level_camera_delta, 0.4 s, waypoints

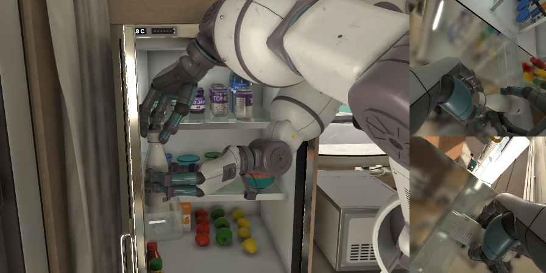R -97 245 733, -98 -2 19, -19 1 -98, 48, tips 21 24 153, 30 92 154, 6 92 154. L -98 154 735, -35 90 -28, 68 4 -74, 27, tips 22 -35 153, 34 -82 155, 9 -82 154. Camera 498, 0 22 98, 100 1 0

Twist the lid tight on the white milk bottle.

R500500499501499500485t503531492i500478495m500489497 L500500498500521500485t503470489i497518494m498514494
